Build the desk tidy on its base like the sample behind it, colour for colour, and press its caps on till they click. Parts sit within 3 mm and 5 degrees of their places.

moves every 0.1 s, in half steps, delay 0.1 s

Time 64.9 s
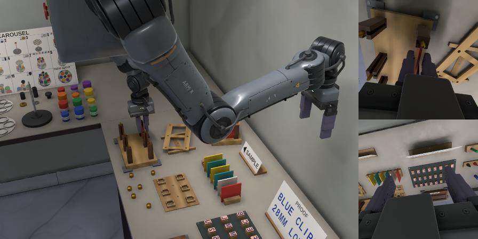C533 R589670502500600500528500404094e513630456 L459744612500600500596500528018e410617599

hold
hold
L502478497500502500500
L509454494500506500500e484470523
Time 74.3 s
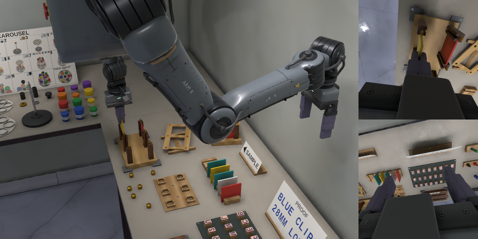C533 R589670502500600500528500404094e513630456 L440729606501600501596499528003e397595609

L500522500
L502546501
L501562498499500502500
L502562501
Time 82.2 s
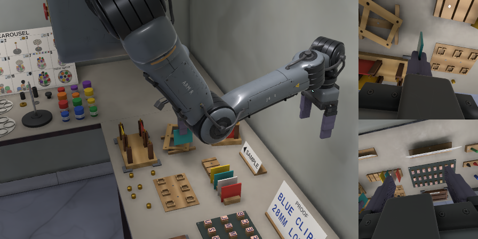C533 R589670502500600500528500404094e513630456 L496726583500600500527500404003e437616610

L418482559
L418482562
L418482562
L418484562
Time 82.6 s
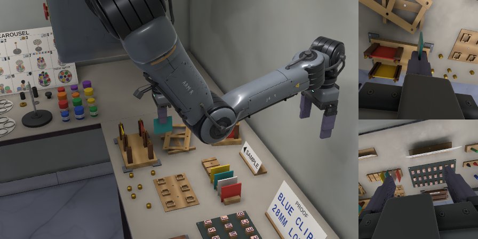C533 R589670502500600500528500404094e513630456 L475722598500600500528500404003e423598621

L417488561
L417490561
L419492560
L428502554
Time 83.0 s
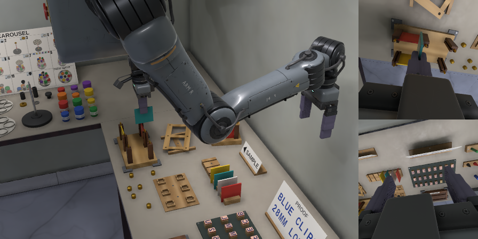C533 R589670502500600500528500404094e513630456 L459719609500600500528500404003e419587625

L441514544
L465520524
L489520509
L500514500
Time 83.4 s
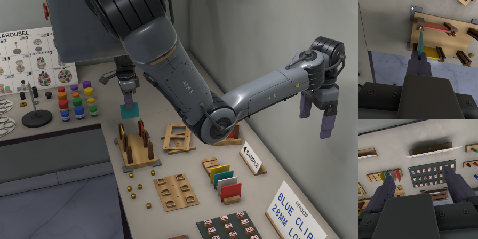C533 R589670502500600500528500404094e513630456 L447721618500600500528500404003e417582626

hold
hold
hold
hold
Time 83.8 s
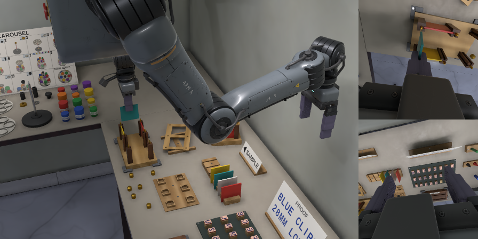C533 R589670502500600500528500404094e513630456 L447723618500600500528500404003e417584625

L500500500
L500502500
L500504500
L500508500
L499508502
L500508500
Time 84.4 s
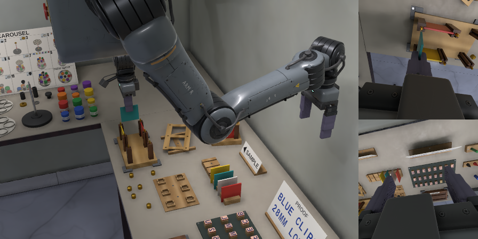C533 R589670502500600500528500404094e513630456 L447724618500600500528500404003e417585625

L500508500
L500510500
L500510500
L500508500
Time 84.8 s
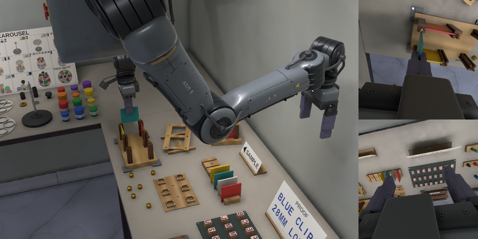C533 R589670502500600500528500404094e513630456 L446726618500600500528500404003e416587624

L500508500
L500508500
L498508499
L498508499
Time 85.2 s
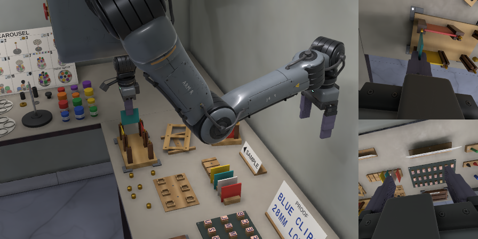C533 R589670502500600500528500404094e513630456 L447728618500600500528500404003e416589623

L500504500
hold
hold
hold
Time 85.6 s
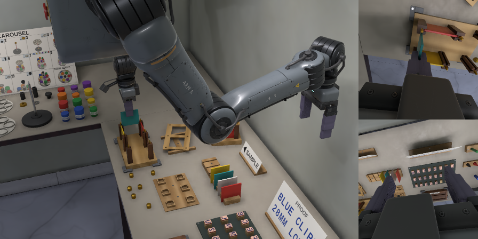C533 R589670502500600500528500404094e513630456 L446729618500600500528500404003e416590623

L500522500
L500546500
L500562497500498500500
L500562500
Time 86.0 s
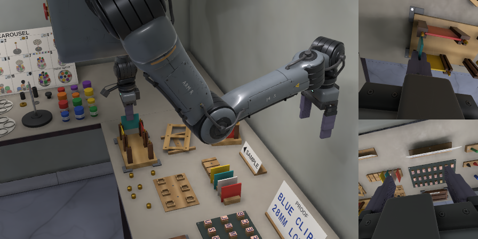C533 R589670502500600500528500404094e513630456 L446735618500600500528500404003e416594621

L500544500
L500520500500500500515
L502506501
L502502501
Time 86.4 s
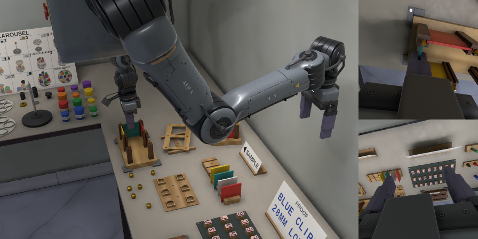C533 R589670502500600500528500404094e513630456 L446743618500600500528500404003e418603616

hold
hold
hold
hold
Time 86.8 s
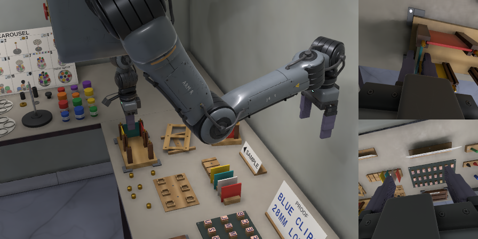C533 R589670502500600500528500404094e513630456 L447744618500600500528500404018e418604615

hold
L500478500
L504456495
L519444487e502452528
L538444468
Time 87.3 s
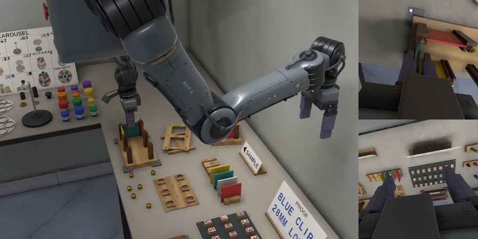C533 R589670502500600500528500404094e513630456 L447739618500600500528500404018e417599618

L560464452
L572488438
L579502432
L580504434
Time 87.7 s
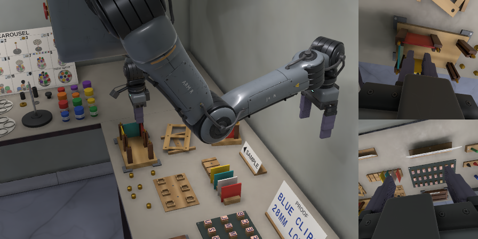C533 R589670502500600500528500404094e513630456 L459731609500600500528500404018e419597620

L580506437
L581506436
L580506434
L580506434
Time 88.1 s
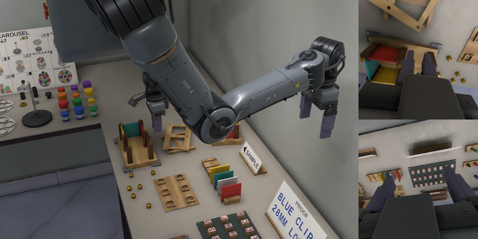C533 R589670502500600500528500404094e513630456 L479732593500600500528500404018e428611612

L580506434
L580504434
L579504436e559542459
L579506436e563540457
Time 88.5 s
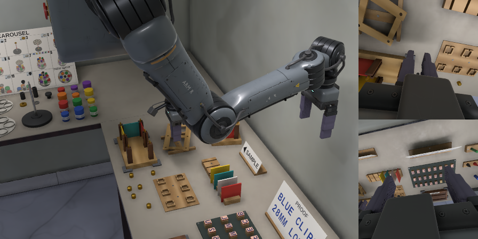C533 R589670502500600500528500404094e513630456 L494733580500600500528500404018e436620606

L579506436e564536453
L577506435
L580504434
L579506436
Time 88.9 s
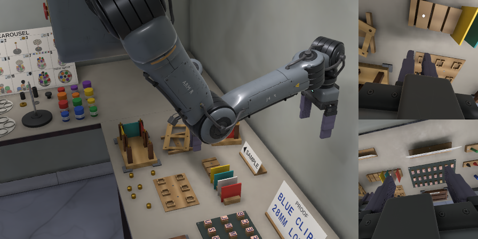C533 R589670502500600500528500404094e513630456 L512735566500600500528500404018e450628596

L573512440
L562520449
L538526468
L517526487
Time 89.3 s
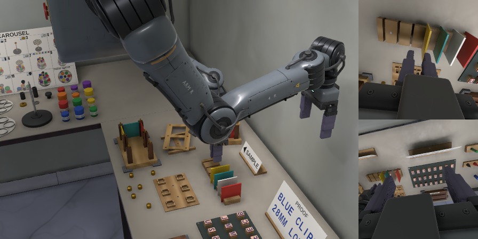C533 R589670502500600500528500404094e513630456 L528737553500600500528500404018e465632583

L504516498
L500506500
hold
hold
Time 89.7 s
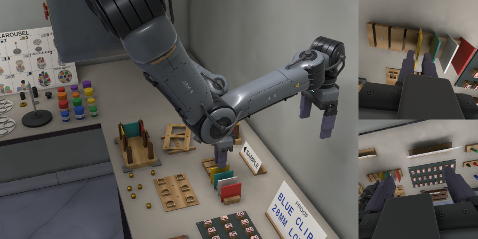C533 R589670502500600500528500404094e513630456 L530741552500600500528500404018e468632579

L500510500500502500500
L500520500
L498524499500502500500
L498524499
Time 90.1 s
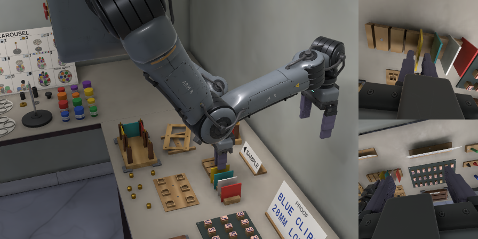C533 R589670502500600500528500404094e513630456 L530743552500600500527500404018e469632578

L501520498
L502512501
L502504501
hold
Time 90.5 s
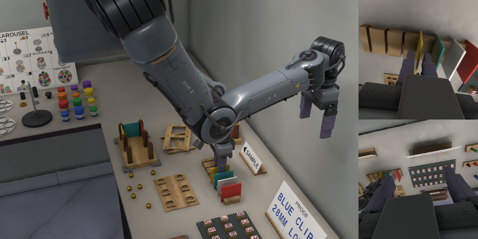C533 R589670502500600500528500404094e513630456 L530748552500600500527500404018e471633576

hold
L500500500500500500482
hold
L500502500
hold
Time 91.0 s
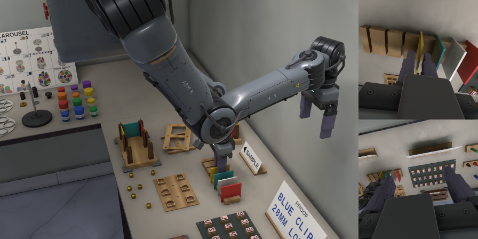C533 R589670502500600500528500404094e513630456 L530748552500600500527500404018e471633575

hold
hold
hold
hold
L500480500
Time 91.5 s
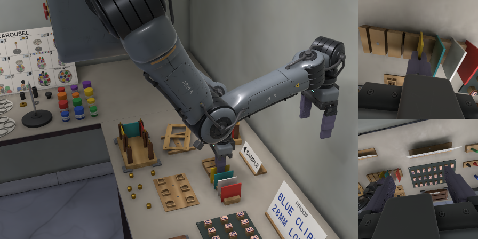C533 R589670502500600500528500404094e513630456 L530748552500600500527500404003e471633575

L497458500
L491442506500494500500
L482440511500488500500e462496539
L468454521500478500500e453496538
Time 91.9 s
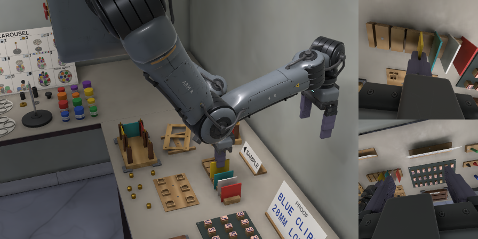C533 R589670502500600500528500404094e513630456 L529740552500600500529500404003e467632580

L455474532500468500500
L445486534499464502500
L445488534499462502500
L448486534500462500500
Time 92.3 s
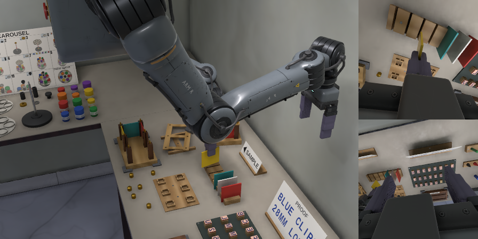C533 R589670502500600500528500404094e513630456 L520733558500600500548500412003e455632587

L448486534500462500500
L447488533500464500500
L448488534500464500500
L448488534500462500500
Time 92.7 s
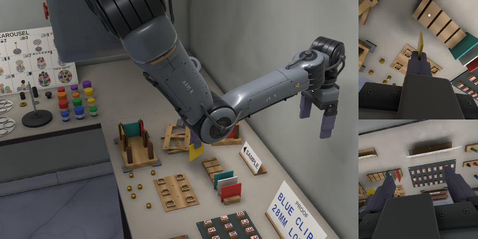C533 R589670502500600500528500404094e513630456 L508730565500600500571500430003e440631591

L448486534500462500500e445484517
L447486533500464500500e447480518
L448486534500464500500
L448488534500464500500
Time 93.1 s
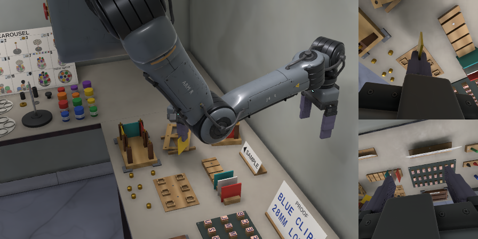C533 R589670502500600500528500404094e513630456 L497726572500600500588500453003e428627594

L448488534500464500500
L447486536500462500500
L447486533500462500500
L447486533502464501500
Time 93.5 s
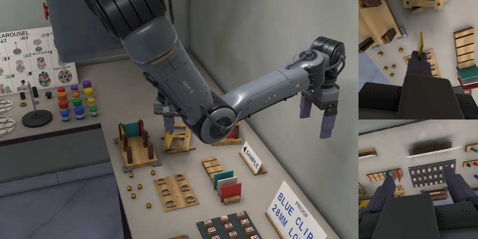C533 R589670502500600500528500404094e513630456 L485724580500600500598499480003e416622596

L448488534500464500500
L448488534500464500500
L448488534500464500500
L454496529500466500500e455488477
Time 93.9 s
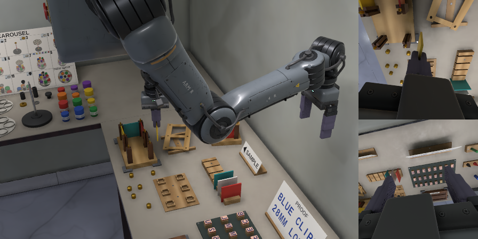C533 R589670502500600500528500404094e513630456 L473721587500600500600500507003e405616597

L461506526500472500500e459502461
L475516514500484500500e477510464
L490518507500494500500e492512474
L499512502
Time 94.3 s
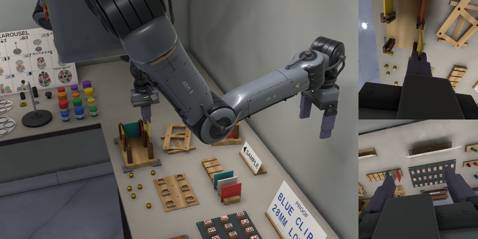C533 R589670502500600500528500404094e513630456 L465722592500600500596500528003e397615590

hold
hold
hold
hold
hold
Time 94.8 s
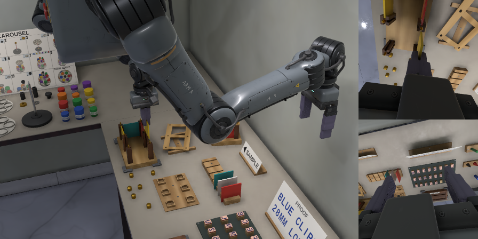C533 R589670502500600500528500404094e513630456 L465723593500600500596500528003e397616589

L500502500
L498506499
L500508497
L500508497
L500508500
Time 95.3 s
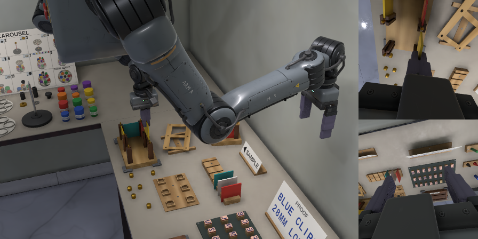C533 R589670502500600500528500404094e513630456 L465725592500600500596500528003e397616589

L499508502
L500508500
L500510500
L500510500
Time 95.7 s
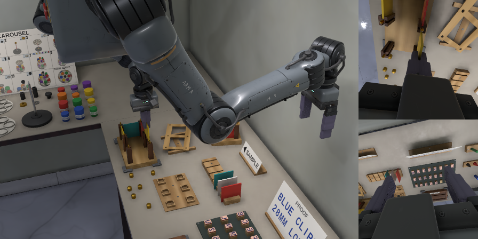C533 R589670502500600500528500404094e513630456 L465726592500600500596500528003e397617589

L500508500
L500508500
L500508500
L500506500
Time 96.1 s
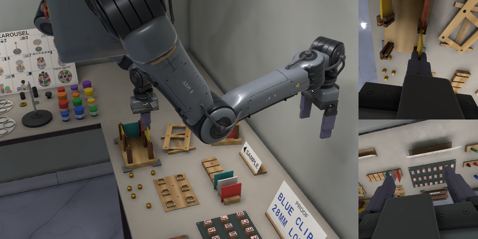C533 R589670502500600500528500404094e513630456 L465728592500600500596500528003e398617588

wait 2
L500500500
hold
L500512500
L500534500
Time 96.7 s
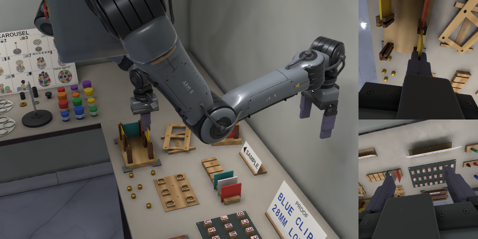C533 R589670502500600500528500404094e513630456 L465729592500600500596500528003e398618588

L500554500500498500500
L500564500
L500554500
L500530500
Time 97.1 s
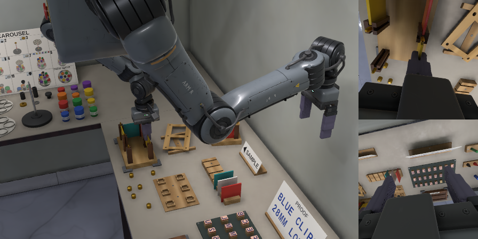C533 R589670502500600500528500404094e513630456 L465742592500600499596500529003e404623585

L500512500502500501515
L500504500
hold
hold
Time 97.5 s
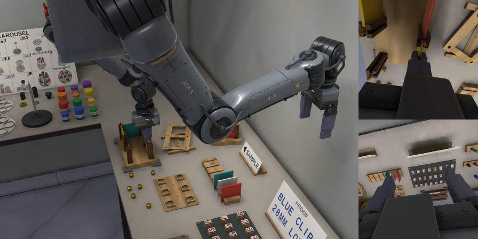C533 R589670502500600500528500404094e513630456 L465744592500600500596500528003e405624585

hold
hold
hold
hold
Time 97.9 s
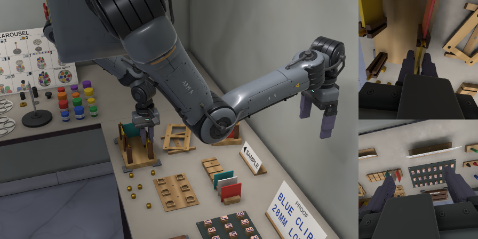C533 R589670502500600500528500404094e513630456 L465744592500600500596500529018e405624585

L501478498500502500500e492488511
L507454493500506500500
L521440485500514500500
L537444473500524500500
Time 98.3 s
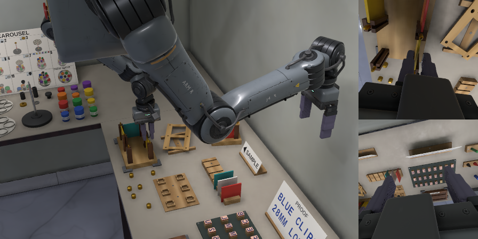C533 R589670502500600500528500404094e513630456 L466737591500600500597500525018e403622587

L550464465500532500500
L554490460500536500500
L556504457500538500500
L556506457500538500500
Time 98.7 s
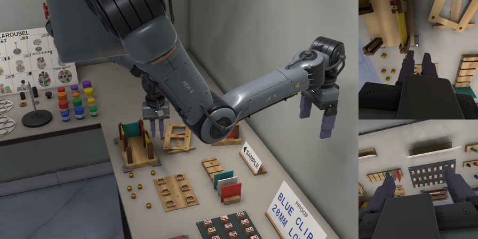C533 R589670502500600500528500404094e513630456 L477731583500600501600500501018e407623588

L557504460499538502500e554522504
L557506460499538502500
L557506460500538500500
L553506457500538500500
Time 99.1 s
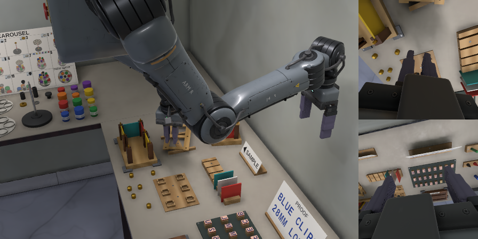C533 R589670502500600500528500404094e513630456 L489732575500600500596500472018e418628589

L555504458498536499500
L557504460498536499500
L557506460500538500500
L558506458500538500500
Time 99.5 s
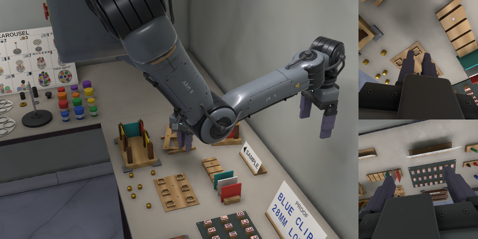C533 R589670502500600500528500404094e513630456 L502733566500600500584500446018e430632587

L558504458500538500500
L555504458500538500500
L554506460500536500500
L555506458500536500500e571502484
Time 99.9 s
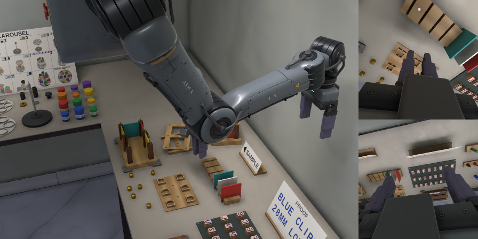C533 R589670502500600500528500404094e513630456 L514735557500600500565500424018e444634584

L558504458500538500500
L557504460500538500500
L551510460500534500500
L546516464500532500500
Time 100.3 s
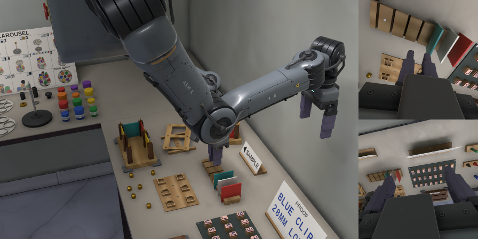C533 R589670502500600500528500404094e513630456 L527736548500600500541500409018e459635580

L532522476500522500500
L515524489500510500500
L504518498
hold
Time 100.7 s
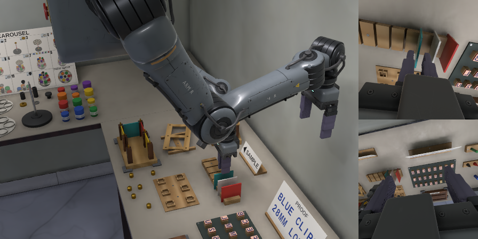C533 R589670502500600500528500404094e513630456 L532741543500600500528500404018e470634574

hold
hold
L498510499
L498520499500502500500
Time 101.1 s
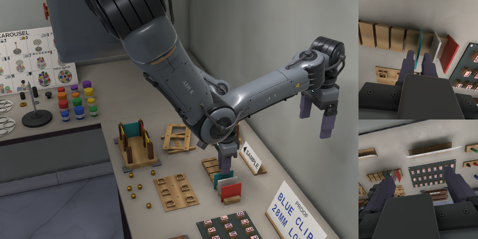C533 R589670502500600500528500404094e513630456 L533741544500600500528500404018e470634573

L498524499
L500524500
L500518500
L502512501
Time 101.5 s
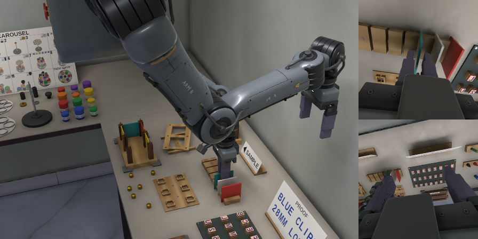C533 R589670502500600500528500404094e513630456 L532747544500600500527500404018e472634571

hold
L500502500
hold
L500500500500500500482
L500500500
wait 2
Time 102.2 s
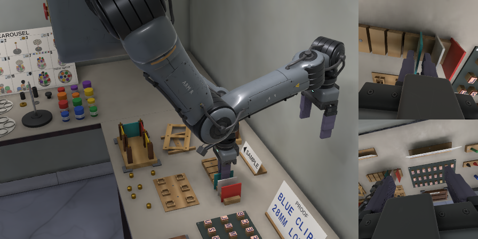C533 R589670502500600500528500404094e513630456 L532748544500600500527500404018e473634570

hold
hold
hold
hold
L500482500
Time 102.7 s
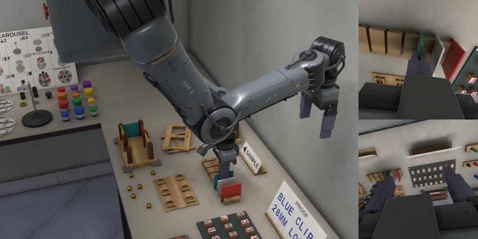C533 R589670502500600500528500404094e513630456 L532748544500600500527500404003e473634570

L499460502
L492440504497496500500
L479432509499490502500e456500540
L459448522500478500500
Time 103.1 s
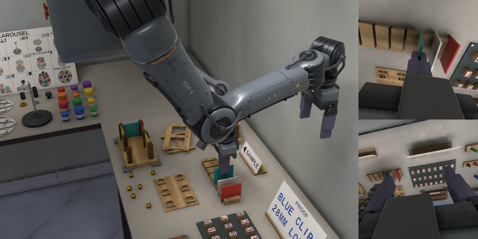C533 R589670502500600500528500404094e513630456 L532740544500600500528500404003e468634574

L440470531500468500500
L427484536500464500500
L429486537500462500500
L429486537500462500500
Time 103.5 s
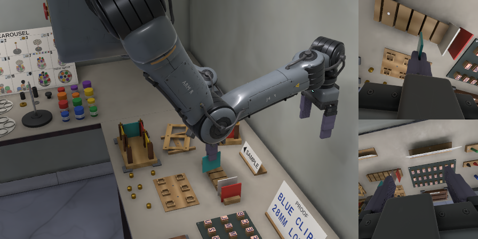C533 R589670502500600500528500404094e513630456 L520731550500600500548500412003e453635582

L429486537502464501500
L429486537502464501500
L429484537500462500500
L430486535500462500500e428476522
